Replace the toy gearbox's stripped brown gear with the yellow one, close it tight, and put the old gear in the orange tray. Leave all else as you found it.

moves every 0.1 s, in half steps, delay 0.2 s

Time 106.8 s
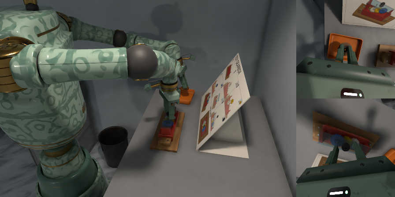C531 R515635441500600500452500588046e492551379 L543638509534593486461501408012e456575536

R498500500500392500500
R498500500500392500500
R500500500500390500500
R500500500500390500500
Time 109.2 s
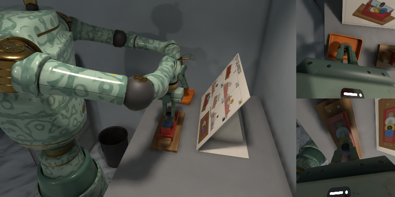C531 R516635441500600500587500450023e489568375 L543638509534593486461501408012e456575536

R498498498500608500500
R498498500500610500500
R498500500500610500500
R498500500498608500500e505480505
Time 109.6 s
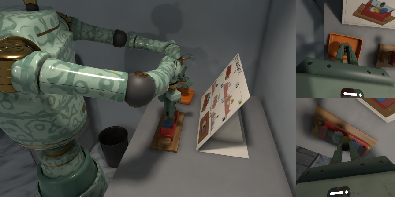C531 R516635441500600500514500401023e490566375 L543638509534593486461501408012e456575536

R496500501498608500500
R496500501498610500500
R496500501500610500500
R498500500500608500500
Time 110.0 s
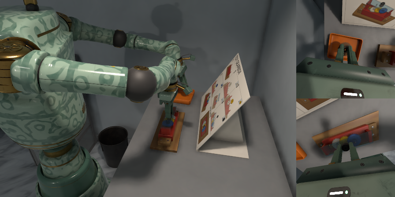C531 R516635441501600500444500417023e491562375 L543638509533593486461501408012e456575536

R498500500500608500500e503478507
R498500500500610502500
R498500500500610500500
R498500500500610500500
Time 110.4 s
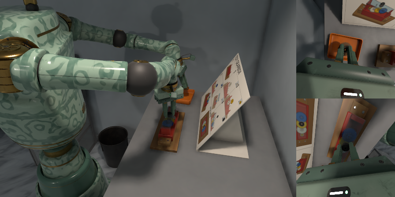C531 R516635441500600500401501485023e491558376 L543638509534593486461501408012e456575536

R498500500500608500500
R498500500500608500500e502476512
R498500500500610500500
R500500500500610500500
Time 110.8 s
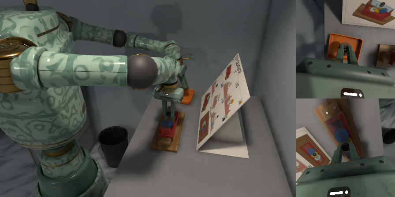C531 R515635441500600500429500571023e492553378 L543638509534593486461501408012e456575536

R500500500498608500500
R500500500498602500500
R500500500500564500500
hold
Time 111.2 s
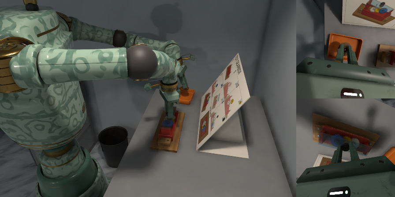C531 R515635441500600500493500600023e492549380 L543638509534593486461501408012e456575536

hold
hold
R500500500500480500522
R500500500500456500500
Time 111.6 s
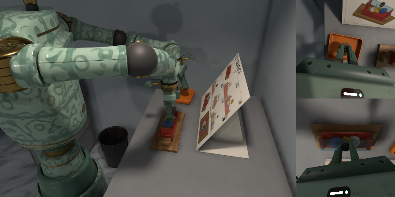C531 R515635441500600500502500600023e492549380 L543638509534593486461501408012e456575536

R500500498500428500500e501512494
R498500498502404500500
R498498500502392500500
R500498500500390500500
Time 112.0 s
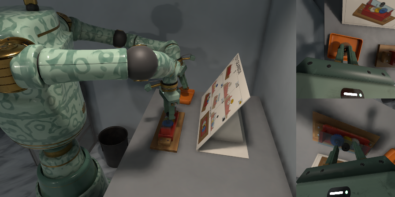C531 R515635441500600500452500588045e492552379 L543638509534593486461501408012e456575536

R500500500500392500500e497516496
R500500500500392500500
R500498500500390500500
R498500500500390500500
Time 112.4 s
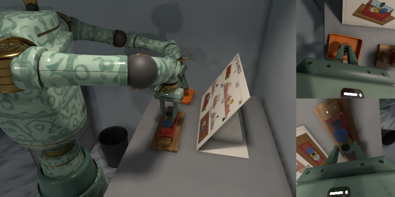C531 R516635441500600500403500524045e491556377 L543638509534593486461501408012e456575536

R500498500502392500500
R498498500502392500500
R498498500500390500500
R498500500500390500500e498512498
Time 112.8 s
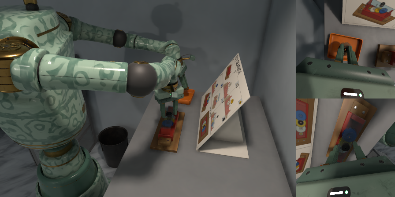C531 R515635441500600500417500444045e491561376 L543638509534593486461501408012e456575536

R500500500502390500500
R500500500502392500500
R500500500500392498500
R498500500500390498500
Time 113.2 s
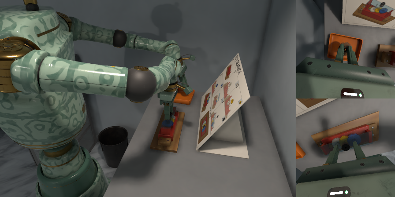C531 R516635441500600500486500401045e490564375 L543638509534593486461501408012e456575536

R498498500500390500500
R500498500500392500500e498510498
R500500500502392500500
R498498500502396500500
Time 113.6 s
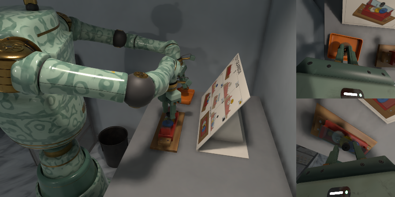C531 R516635441500600500572500430045e489568375 L543638509534593486461501408012e456575536

R498498498500418500500
R500500500500446500460
R500500500500480500460
R498498500500510500470
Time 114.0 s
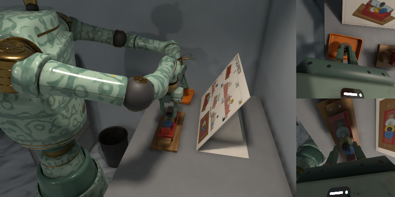C531 R515635441500600500597500475030e488570374 L543638509534593486461501408012e456575536

R498498500500540500500
R498498500500566500500
R498498500500588500500
R498498500500602500500e505480503
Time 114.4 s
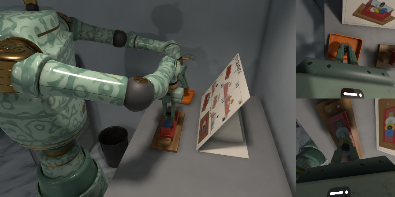C531 R516635441500600500587500450024e489569374 L543638509534593486461501408012e456575536

R498498500500608500500
R498500500500610500500
R498500500498608500500
R498500500498608500500
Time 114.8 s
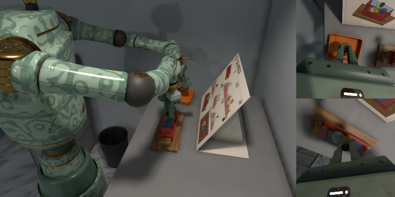C531 R516635441500600500524500403024e490566375 L543638509534593486461501408012e456575536

R498500500500610500500
R498500500500610500500e505478505
R498500500500608500500
R498500500500608500500
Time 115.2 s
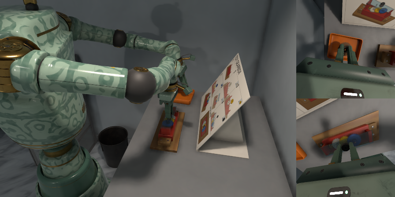C531 R516635441500600500436501423024e490562375 L543638509534593486461501408012e456575536

R498500500500610500500
R498500500500610500500
R498500500498610500500
R498500500498608500500e504476509
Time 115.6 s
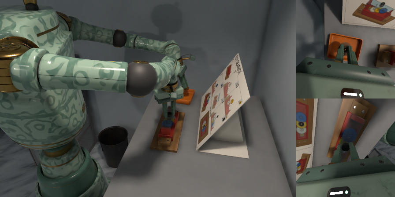C531 R516635441500600500401500485024e491559376 L543638509534593486461501408012e456575536

R498500500500608500500
R498500500500608500500
R498500500500610500500
R498500500500610500500
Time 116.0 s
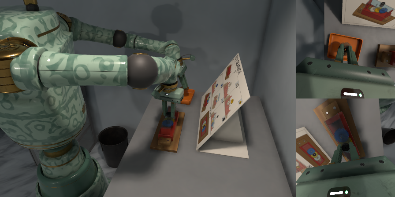C531 R515635441500600500422500563024e492554378 L543638509533593486461501408012e456575536

R500500500500610500500e500476512
R500500500500602500500
R500500500500562500500
R500500498500522500500
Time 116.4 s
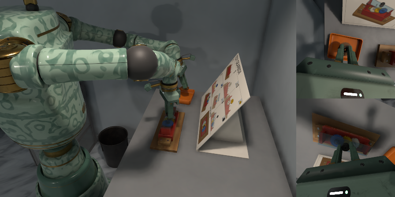C531 R515635441500600501498499600024e492549380 L543638509534593486461501408012e456575536

hold
hold
R500500500500478500522
R500500500500456500500
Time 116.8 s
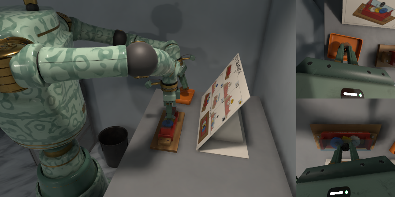C531 R515635441500600501501499600025e492549380 L543638509534593486461501408012e456575536

R500500500500428500500
R498498498500402500500
R498498498500392500500
R500500500500390500500e499516496
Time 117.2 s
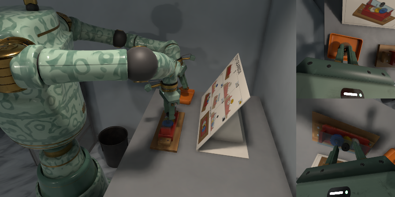C531 R515635441500600500443500582046e492552378 L543638509534593486461501408012e456575536

R500500500500390500500
R498498500500392500500
R500498500500392500500
R500500500502392500500
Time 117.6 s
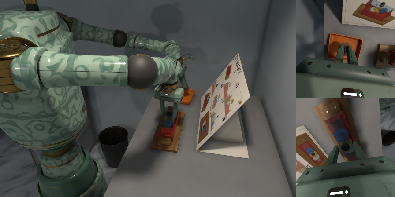C531 R515635441500600500403500523046e492556377 L543638509534593486461501408012e456575536

R500500500502390500500
R498500500500390500500e495512497
R498498500500392498500
R498498500502392500500
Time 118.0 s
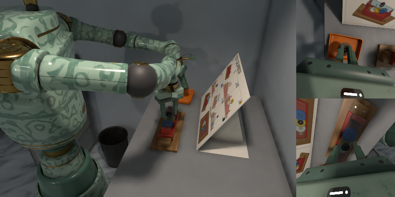C531 R516635441500600500418500443046e491561376 L543638509534593486461501408012e456575536

R500500498500392500500
R500500500500392500500
R498498500502390500500
R498500500502390500500
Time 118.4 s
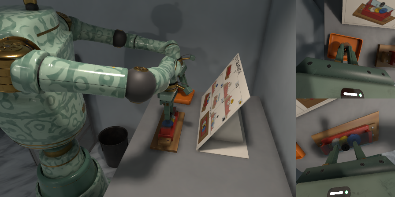C531 R516635441500600500486500401046e490565375 L543638509533593486461501408012e456575536

R500500500500392498500e498510498
R500500500500396500500
R500498500500418500500
R498498500500446500472
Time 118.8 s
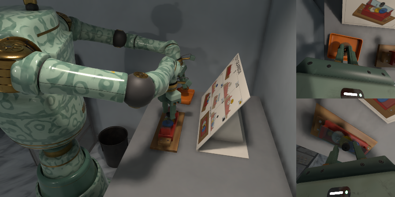C531 R515635441500600500563500422046e489568375 L543638509534593486461501408012e456575536

R498500498500480500500
R498500500500510500500
R498500500500540500500
R498500500500566500500
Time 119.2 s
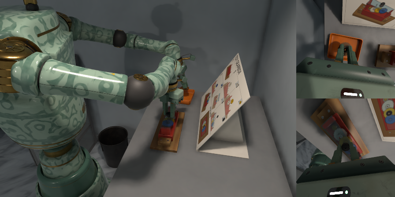C531 R516635441500600500577500436024e489568375 L543638509534593486461501408012e456575536

R498500500500588500492
R498500500500602500500
R498500500500608500500e504482501
R498500500500608500500
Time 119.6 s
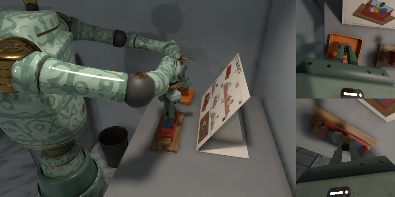C531 R516635441500600500524500403023e489567375 L543638509534593486461501408012e456575536

R498500500500610500500
R498500500500610500500
R498500500500608500500
R498500500500608500500e505478505
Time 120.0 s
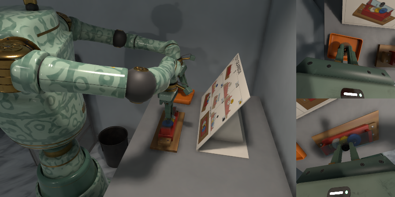C531 R516635441500600500444500417023e490563375 L543638509534593486461501408012e456575536

R498500500500610500500
R498500500498610500500
R498500500498608500500
R498500500500608500500
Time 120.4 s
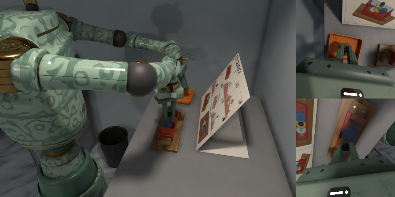C531 R516635441500600500401500485023e491558376 L543638509534593486461501408012e456575536

R498500500500610500500
R498500500500610500500e502476510
R498500500500608500500
R498500500498606500500
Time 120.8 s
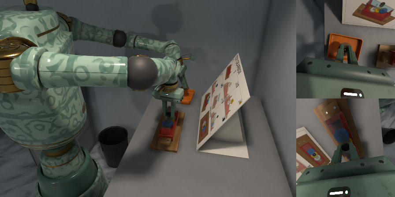C531 R516635441500600500423500563023e492554378 L543638509534593486461501408012e456575536

R498500500498594500500
R498500500500578500500
R498500498500564498500
R500500498500550498500
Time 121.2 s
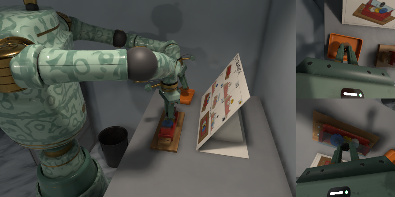C531 R515635441500600500482500598023e492551380 L543638509534593486461501408012e456575536

R500500500500534500500
R500500498500522500500
R500500498500512500500
hold
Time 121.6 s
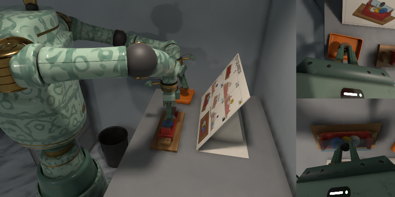C531 R515635441500600500511500599023e492549380 L543638509534593486461501408012e456575536

hold
R500500498500514500500
R500500498500528500500e500486508
R500500498498526500500
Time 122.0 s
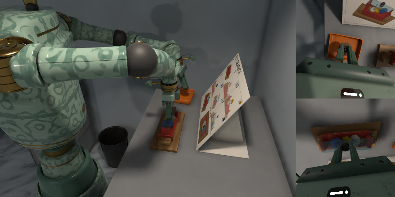C531 R515635441500600501516499599023e492549380 L543638509534593486461501408012e456575536

R500500498498518500500
hold
hold
R500498498500502500513 L498506498
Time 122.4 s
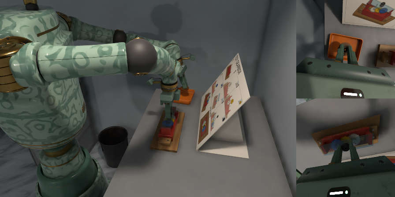C531 R515635441500600500529500596023e492547382 L543638509534593486461501408012e456575536

L496516499
L494524499
R500496500 L494530499
R500494500 L494536499
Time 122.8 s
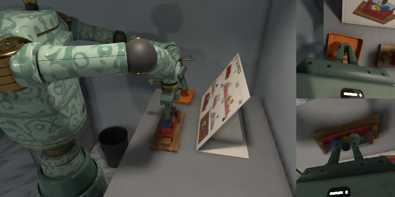C531 R515635441500600500529500596036e492547381 L542641509533593486461501408012e455576536

R498490500 L494540501
R498478500 L496534501
R500468498500498498500 L498526500
R503468483498486492500 L498516498
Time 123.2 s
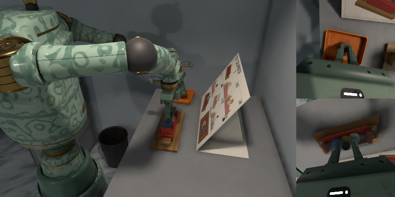C531 R515633441500600500529500596036e492545381 L542650509533593486461500408012e455580533

R507472462496472489500 L500508500
R512480435495468487500 L500504500
R514486414495466487500
R516492403495466487500
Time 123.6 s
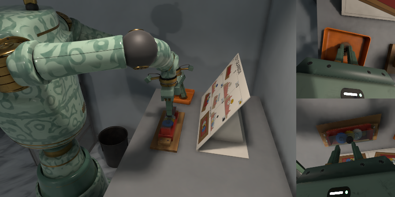C531 R517627433508600499513500599036e492539372 L542652509534593486461500408012e455581532

R517496401497466484500
R515498401497466484500
R515498401495468487500
R515498401495468487500
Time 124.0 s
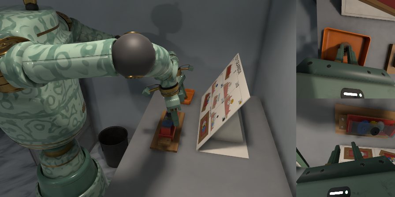C531 R521626411520598500486503599036e489537351 L542652509534593486461500408012e455581532

R514500406495466487500
R513500420495466485500
R511500439495470487500
R506498466497482493500
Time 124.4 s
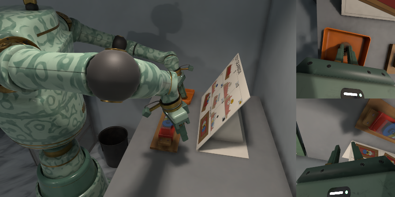C531 R524626391530595503462509592036e481539332 L542652509534593486461501408012e455581532

hold
R500498500500500498500
hold
hold
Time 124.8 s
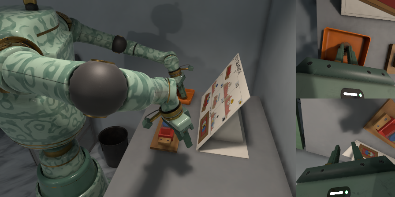C531 R525625387534594505455512589036e478540327 L542652509533593486461500408012e455581532

L500500500500500500516
L500498500
hold
L500496500
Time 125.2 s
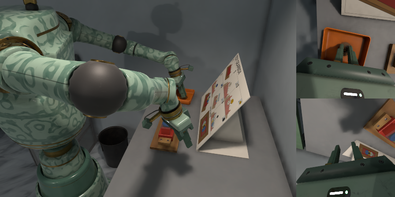C531 R525625387534594505455512589036e478540327 L542652509533593486461500408028e455581532

L498494500
L498488500
L500474500
L500460500
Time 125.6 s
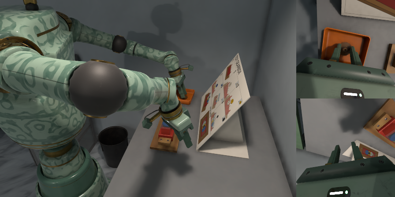C531 R525625387534594505455512589036e478540327 L541651509533593486461500408028e455581533

L498456500
L498454500
L500444498
L500436500
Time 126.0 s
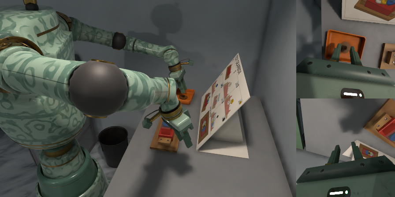C531 R525625387534594505455512589036e478540327 L541642509534593486461501408028e454577537

L500440500
L500454500
L500476500
L500492500
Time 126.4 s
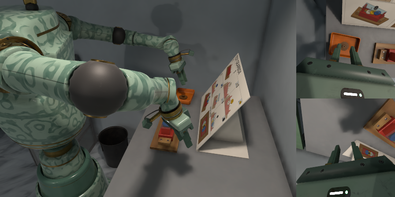C531 R525625387534594505455512589036e478540327 L542630509534593486461501408028e455571540

hold
hold
L498498498
hold
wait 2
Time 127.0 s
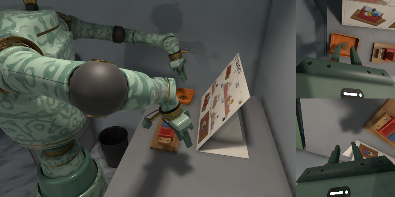C531 R525625387534594505455512589036e478540327 L541629509533593486461500408028e455570540

hold
hold
hold
hold
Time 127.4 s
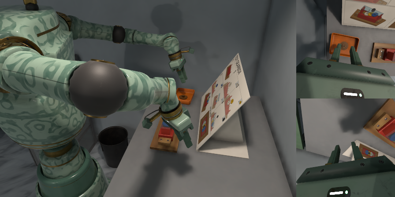C531 R525625387534594505455512589036e478540327 L541629509533593486461500408028e455570540

hold
hold
hold
hold
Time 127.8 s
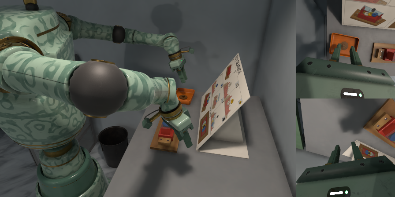C531 R525625387534594505455512589036e478540327 L541629509533593486461500408028e455570540

done
